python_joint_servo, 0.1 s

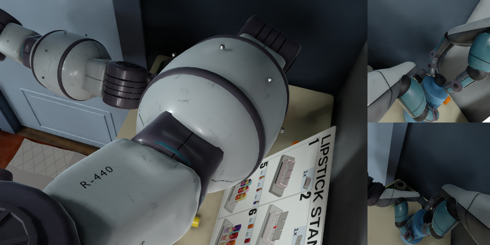R joints 102 32 -108 86 106 -37 -25, 746 -4 166, 0 -1 -100, 34 94 -1, 35, tips 22 30 153, 34 85 154, 9 86 155. L joints 30 15 -40 102 -28 -61 125, 745 0 90, 69 -50 -52, -60 -80 -1, 73, tips 22 -10 153, 34 -103 155, 9 -104 154. Torso joints 539. Base. Camera 565 -497 785, 8 57 -82, 99 -13 0
right.servo_j([1.780, 0.557, -1.882, 1.497, 1.843, -0.641, -0.444])
right.gripper.move(0.035)
right.move_thumb(0.022, 0.030, 0.153)
right.move_index(0.034, 0.085, 0.154)
right.move_middle(0.009, 0.086, 0.155)
left.servo_j([0.522, 0.263, -0.698, 1.776, -0.493, -1.059, 2.181])
left.gripper.move(0.073)
left.move_thumb(0.022, -0.010, 0.153)
left.move_index(0.034, -0.103, 0.155)
left.move_middle(0.009, -0.104, 0.154)
torso.move(0.539)
base.move(0.000, 0.000, 0.000)

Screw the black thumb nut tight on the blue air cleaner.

right.servo_j([1.689, 0.532, -1.741, 1.384, 2.004, -0.837, -0.865])
left.servo_j([0.522, 0.262, -0.698, 1.773, -0.494, -1.056, 2.182])
left.gripper.move(0.058)
left.move_thumb(0.022, -0.025, 0.153)
left.move_index(0.033, -0.096, 0.154)
left.move_middle(0.009, -0.096, 0.153)
